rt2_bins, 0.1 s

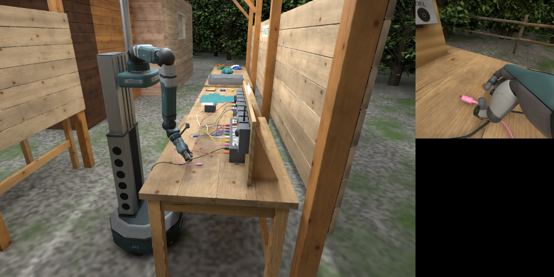R 435 -352 881, 57 6 -82, 9 -100 -1, 11, tips 18 28 106, 18 66 108, 6 43 74. Base. Camera 622 -1512 1509, -8 92 -39, 100 9 1

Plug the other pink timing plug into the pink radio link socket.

0 132 129 125 127 129 130 224 128 128 128 128 128 128 128 128 128 128 128 128
